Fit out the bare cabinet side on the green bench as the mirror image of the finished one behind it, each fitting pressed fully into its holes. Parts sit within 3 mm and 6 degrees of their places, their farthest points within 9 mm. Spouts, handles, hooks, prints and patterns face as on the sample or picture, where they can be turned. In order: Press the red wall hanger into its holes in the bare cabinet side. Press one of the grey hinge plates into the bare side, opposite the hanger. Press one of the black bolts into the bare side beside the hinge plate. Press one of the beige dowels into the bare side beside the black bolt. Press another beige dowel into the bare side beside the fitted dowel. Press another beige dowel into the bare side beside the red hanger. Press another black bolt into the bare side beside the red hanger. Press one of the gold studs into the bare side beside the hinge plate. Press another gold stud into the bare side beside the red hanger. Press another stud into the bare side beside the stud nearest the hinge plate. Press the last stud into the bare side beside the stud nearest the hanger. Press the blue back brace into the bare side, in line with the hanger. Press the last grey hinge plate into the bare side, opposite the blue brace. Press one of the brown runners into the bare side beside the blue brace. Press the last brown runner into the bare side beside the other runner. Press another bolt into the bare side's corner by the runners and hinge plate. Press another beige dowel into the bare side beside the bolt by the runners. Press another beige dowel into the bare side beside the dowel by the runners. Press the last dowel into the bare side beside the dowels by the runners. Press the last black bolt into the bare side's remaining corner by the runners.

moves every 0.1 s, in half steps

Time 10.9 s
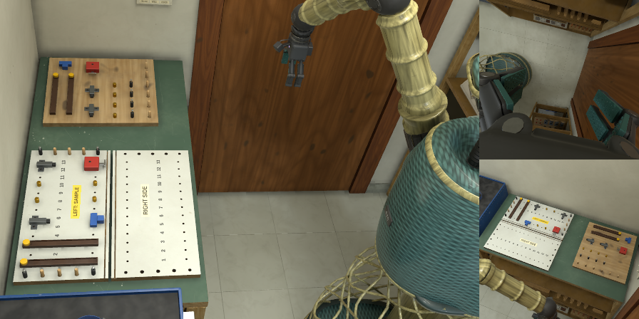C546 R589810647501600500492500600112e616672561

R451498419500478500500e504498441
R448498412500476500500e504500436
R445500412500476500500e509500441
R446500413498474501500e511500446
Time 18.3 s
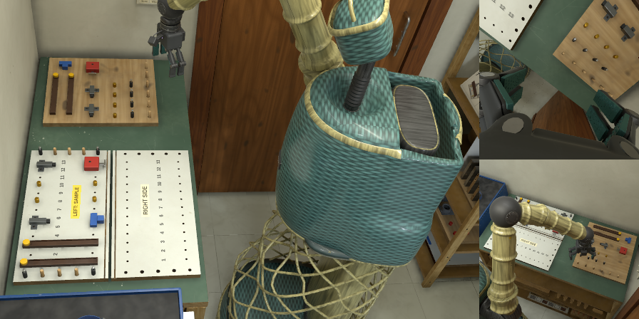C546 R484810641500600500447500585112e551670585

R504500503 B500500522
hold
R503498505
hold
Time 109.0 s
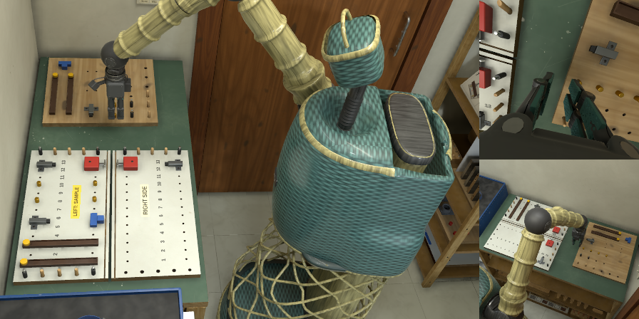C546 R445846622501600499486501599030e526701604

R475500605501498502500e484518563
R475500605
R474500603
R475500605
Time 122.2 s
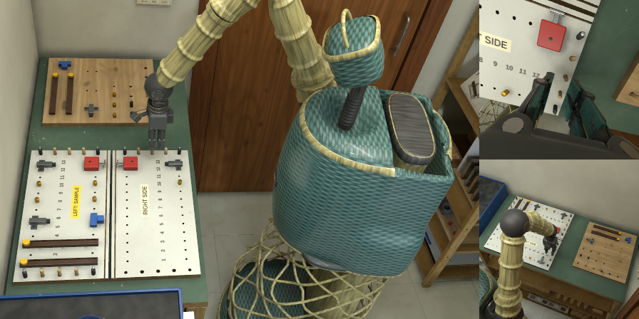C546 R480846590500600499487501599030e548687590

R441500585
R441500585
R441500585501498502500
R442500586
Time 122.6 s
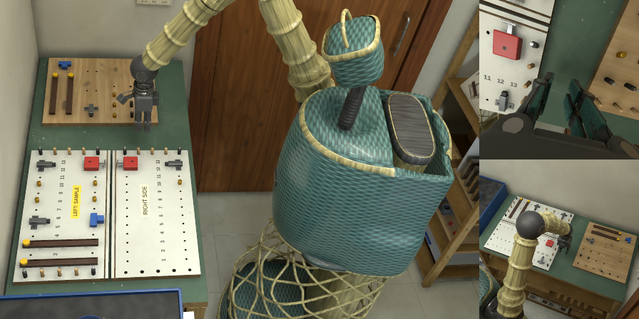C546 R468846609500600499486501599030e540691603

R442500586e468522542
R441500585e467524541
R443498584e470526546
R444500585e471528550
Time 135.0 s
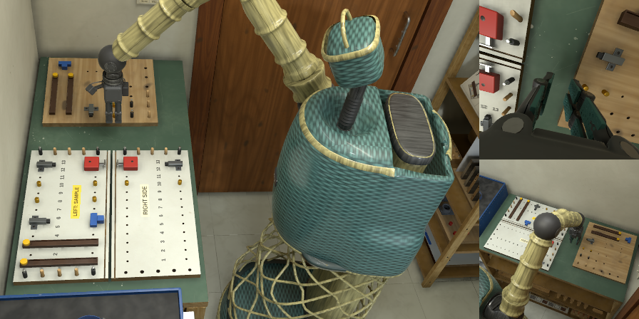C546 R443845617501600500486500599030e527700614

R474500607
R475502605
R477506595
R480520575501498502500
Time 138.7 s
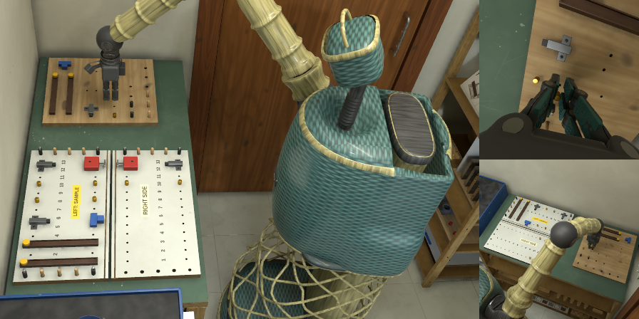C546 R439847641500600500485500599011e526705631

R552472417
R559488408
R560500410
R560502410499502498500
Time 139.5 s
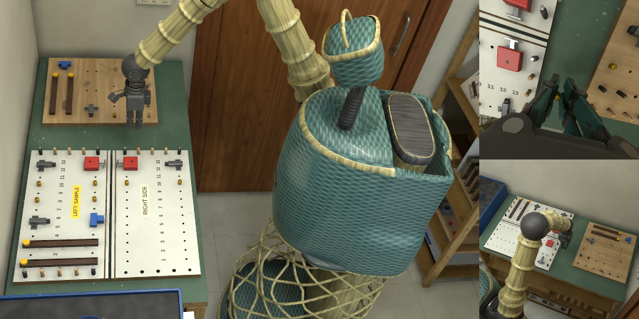C546 R464843602500600501486499599011e540691605

R559500408
R559498408
R559500408
R559500408
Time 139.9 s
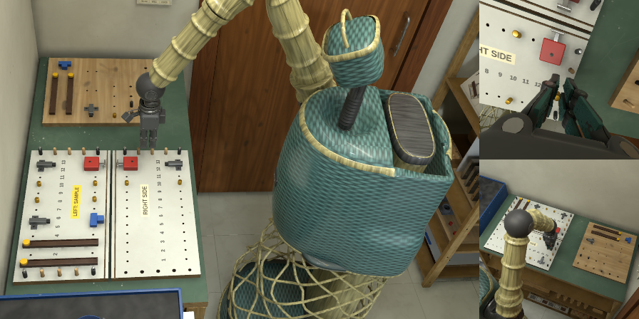C546 R477843582500600501486499599011e547687591

R559500408
R561500407
R561500407
R559500408
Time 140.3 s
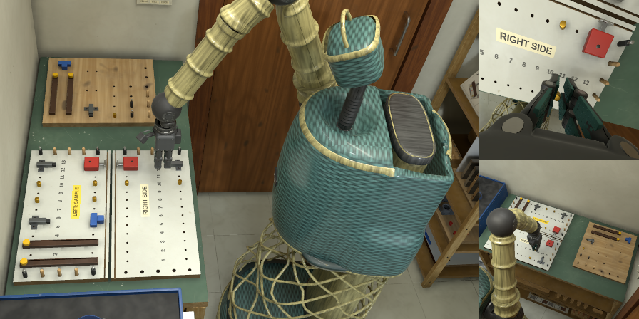C546 R491844562500600501486499599011e555685578

R557508412499502498500e524498460
R551516418e502502483
R535532442e476510497
R518544467
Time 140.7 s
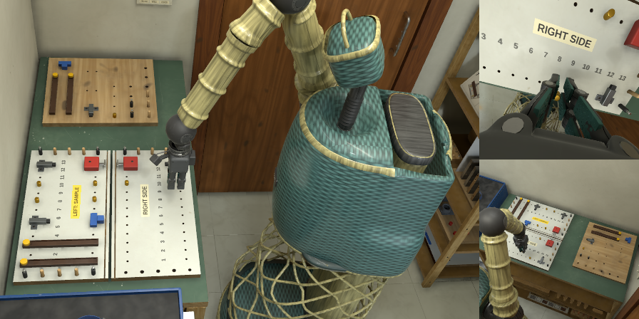C546 R502847546500600501487499599011e557686571

R507540485
R502526495
R500512500
hold
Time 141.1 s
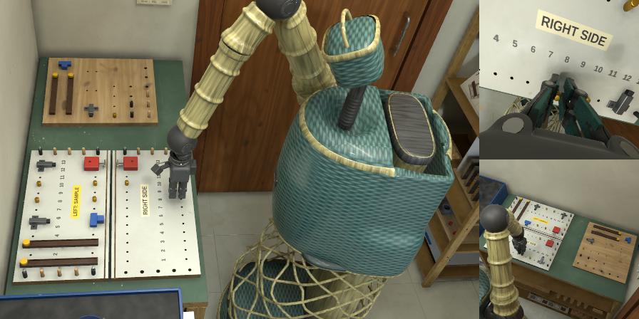C546 R503854544500600500487500599011e552689568

hold
hold
hold
hold
hold
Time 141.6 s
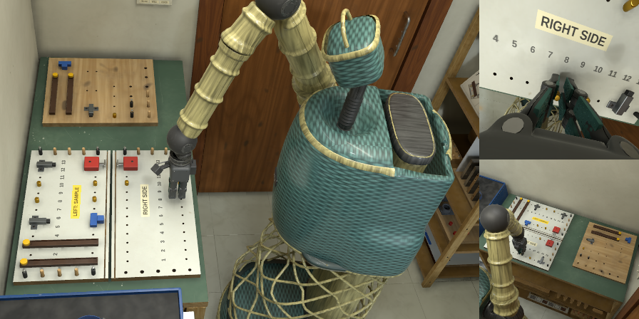C546 R503854544500600500487500599011e552689568

R502504499
R503508501
R501508502
R500508500
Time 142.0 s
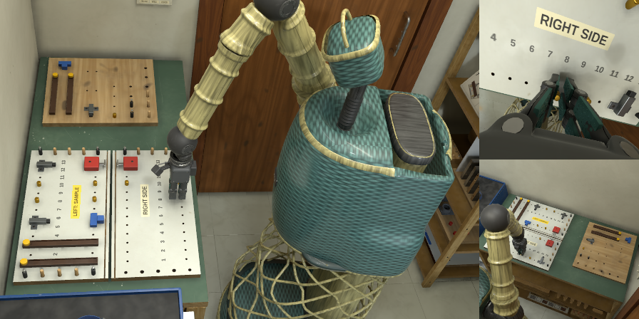C546 R503855544500600500487500599011e551690568

R500512500
R500514500
hold
R500506500
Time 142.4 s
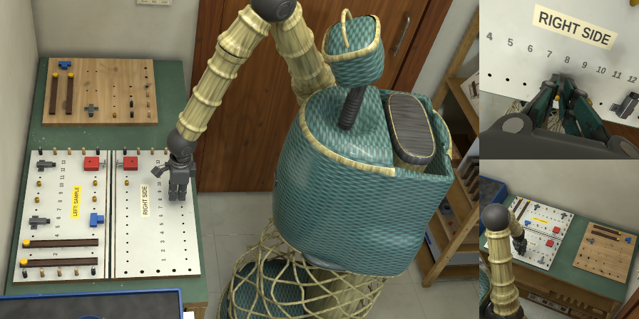C546 R503857544501600500487500599011e549690568

hold
hold
R500510500
R500512500
hold
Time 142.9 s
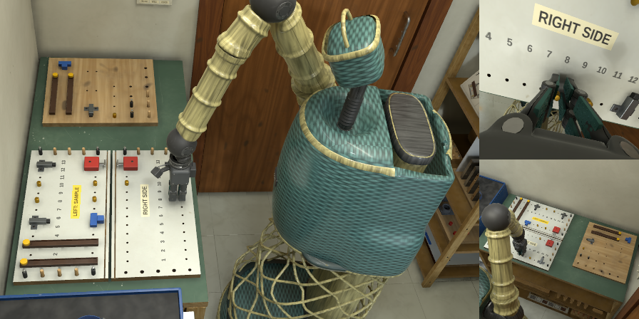C546 R503857544501600500487500599011e549691567

R500510500500500500513
hold
hold
hold
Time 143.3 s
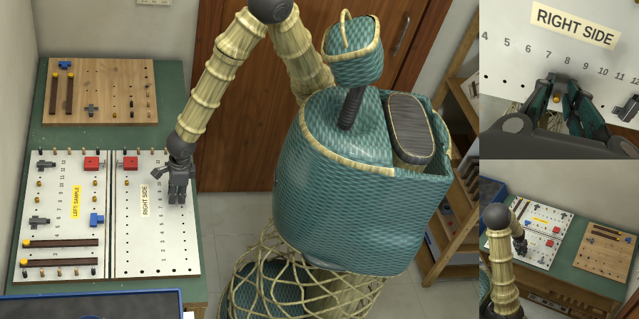C546 R503859544501600500487500599024e548692567

R502496499
R502488499
R500478500
R500476500
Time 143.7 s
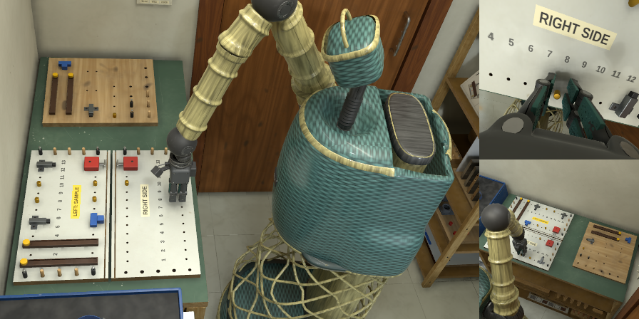C546 R503855544501600500487500599024e550690568

R500482500
R500490500
R499496498
hold
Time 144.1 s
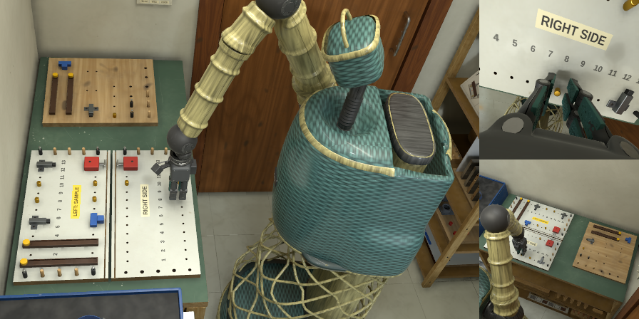C546 R503853544501600500487500599024e552689569

hold
R500500500500500500476
hold
hold
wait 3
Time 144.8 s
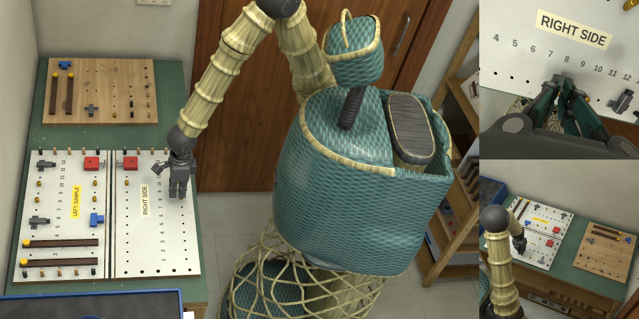C546 R503853544501600500487500599000e552689569

hold
hold
hold
R500508500
R500518500
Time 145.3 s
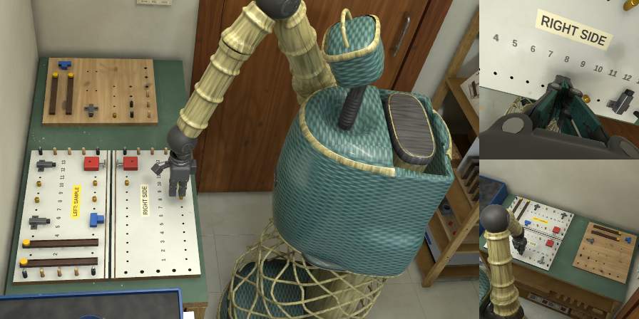C546 R503854544501600500487500599000e552689569

R500520500
R500516500
R500522500
R500524500
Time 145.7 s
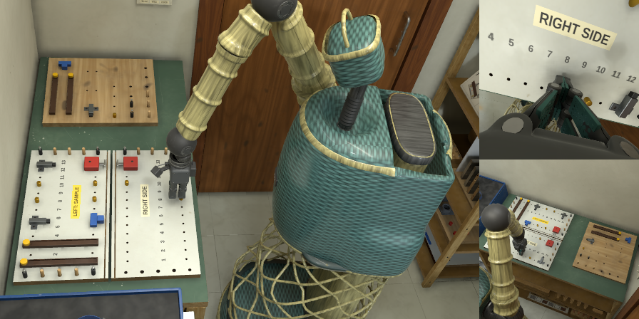C546 R503856544501600500487500599000e549690568

R500528500
R500530500499500503500e480514497
Re481514499
hold
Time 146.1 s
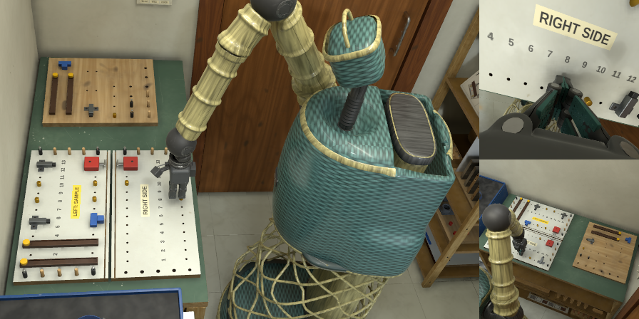C546 R503856544501600501487499599000e549691569

hold
hold
R500512500
R499492503
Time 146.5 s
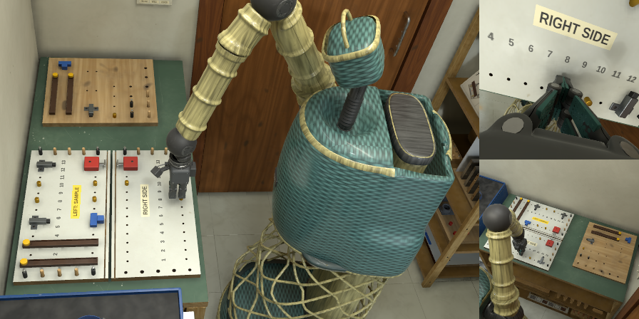C546 R503856544501600500487500599000e549690569

R497466506
R490444515500500500530
R470452541
R449472569500498500500
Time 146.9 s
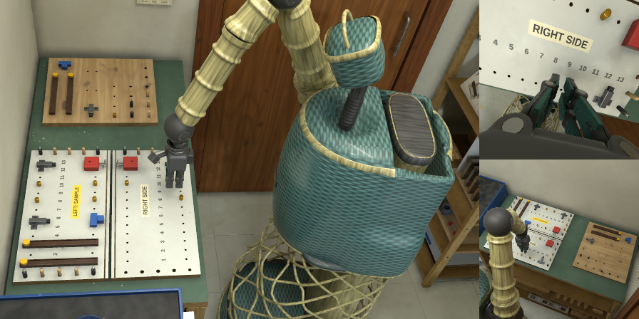C546 R498847551500600500487500599024e554686576

R439490581500498500500
R436496583
R439498584
R439500584
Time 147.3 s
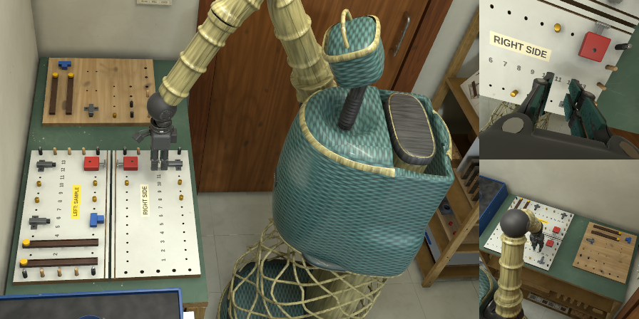C546 R485846569501600500486501599030e548687590

R437500585
R437500585
R438500582
R438500582501498502500
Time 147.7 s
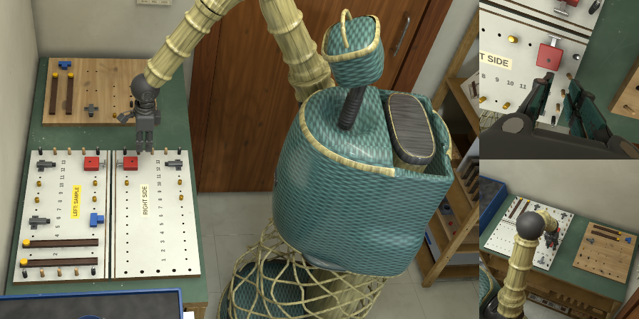C546 R471846587501600500486501599030e541690603

R437500585
R437500585
R438500582
R438498582
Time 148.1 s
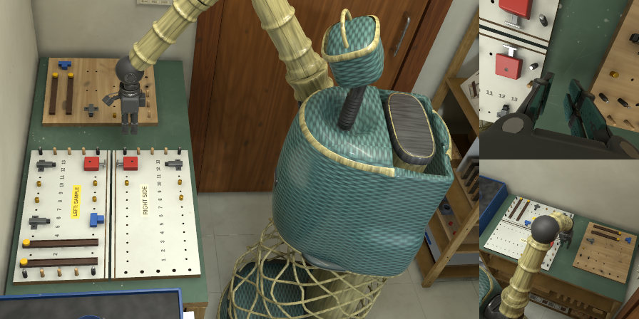C546 R457846606501600499485501599030e535695616

R438498582
R438500582
R441504580
R447510570
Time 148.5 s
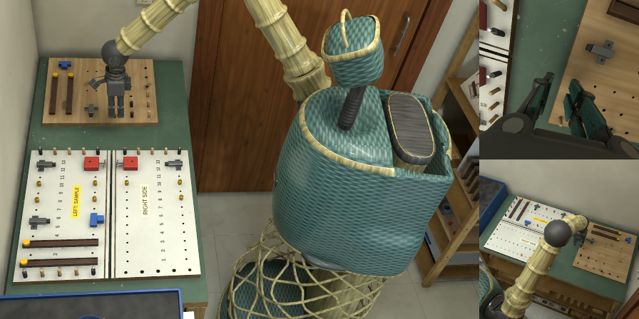C546 R444847624501600499486501599030e529702628

R461522553
R474530535e474530528
R485530515501498502500e481522515
R496524502e486512503
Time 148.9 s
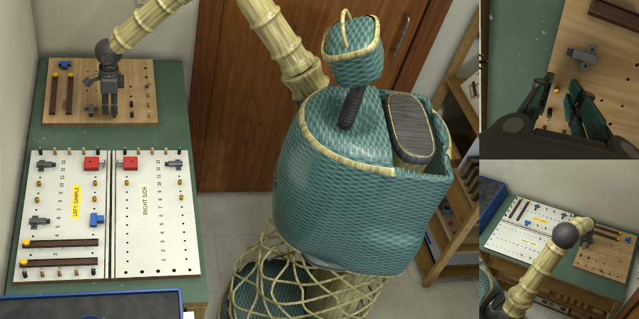C546 R438853630500600500485501599030e523708634

R501512497
hold
hold
hold
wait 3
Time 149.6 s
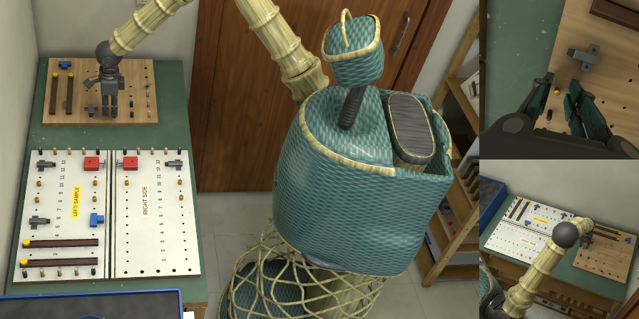C546 R439854630500600500485500599030e522709633

R502508499
R503516501
R501522502
R500522500
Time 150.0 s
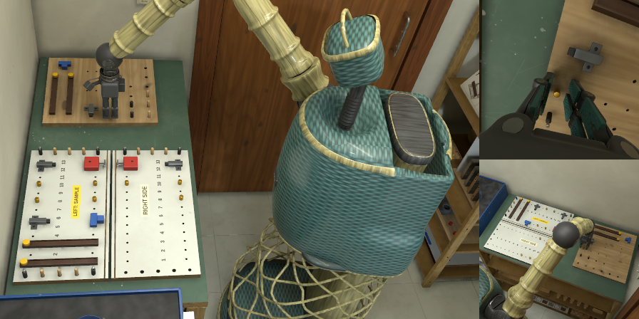C546 R439857630500600500485500599030e521710634

R499514498
R499506498
hold
hold
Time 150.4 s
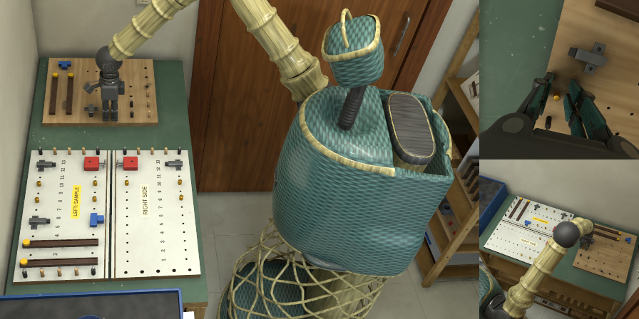C546 R439859630500600500485500599030e520711633

R502500499500500500470
hold
hold
hold
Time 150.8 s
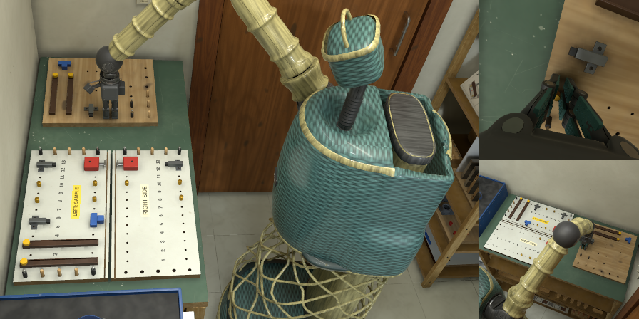C546 R439859630500600500485500599011e520711633

hold
hold
R500486500
R500472500
R502454499
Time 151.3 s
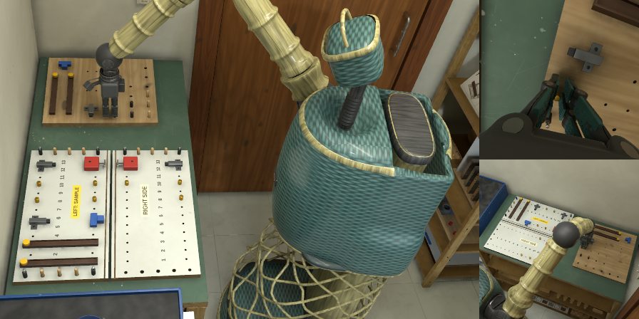C546 R439855630500600500485500599011e521710633

R502444492
R509442463
R517450431
R523470408
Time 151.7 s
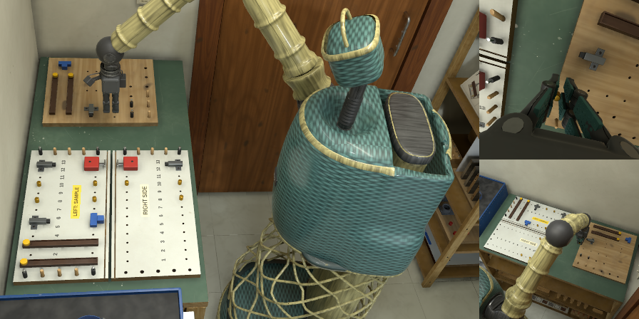C546 R441844620500600500485500599011e528703628

R524490398
R524500394500502500500
R525502395
R526500393
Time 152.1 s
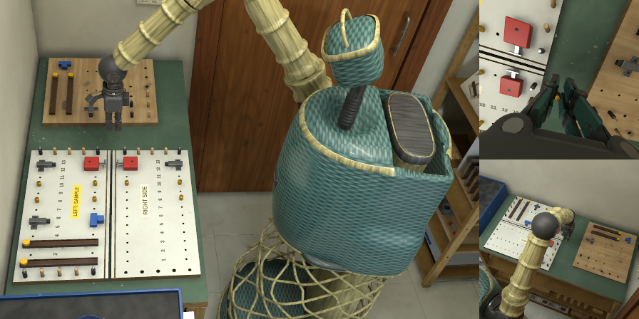C546 R447843597500600501486499599011e529699613

R526500393
R527500394
R527500394
R525498395
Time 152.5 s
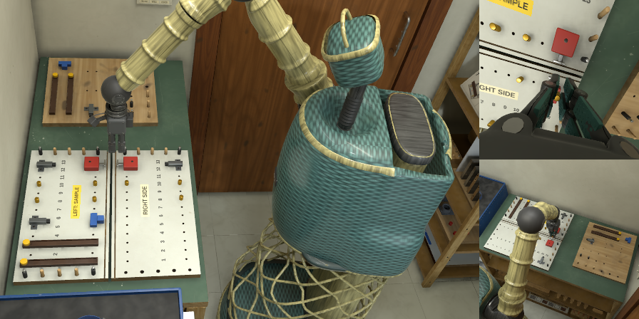C546 R453843574500600501486499599011e531697597

R525498395
R527500394499502498500e510502442
R526502397
R523508401
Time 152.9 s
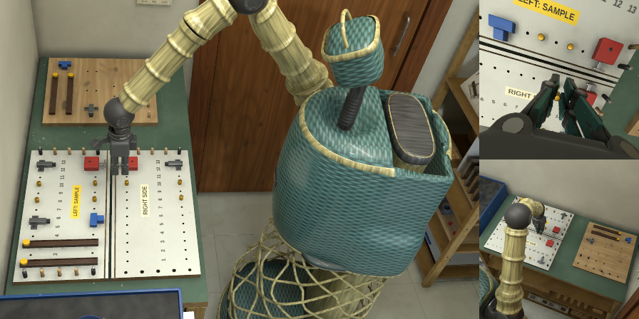C546 R458844551500600501487499599011e534697582

R521516409
R516532434
R509544463
R502540487
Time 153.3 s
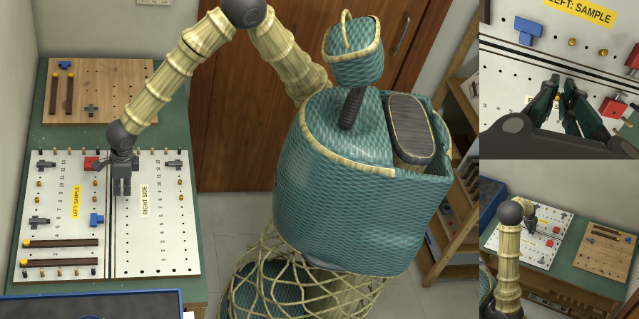C546 R461851538500600501487499599011e532701571

R499528498
R500512500
hold
R501500502
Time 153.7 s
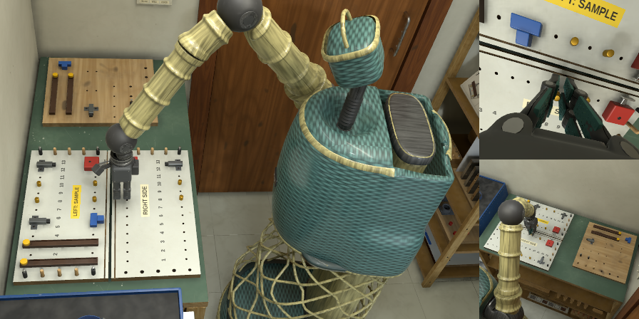C546 R461853538500600500487500599011e530702571

R501500502
hold
hold
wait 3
R502506499
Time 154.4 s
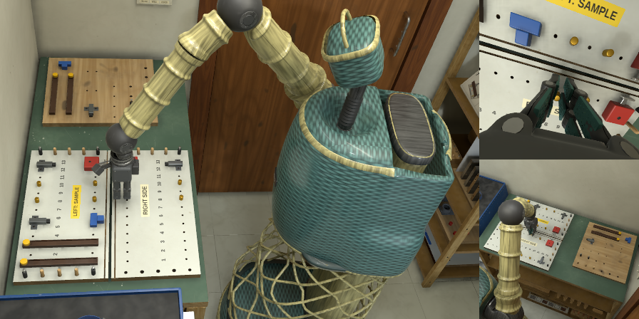C546 R461854539500600500487500599011e530702571

R503510501
R501512502
R500510500
R500510500
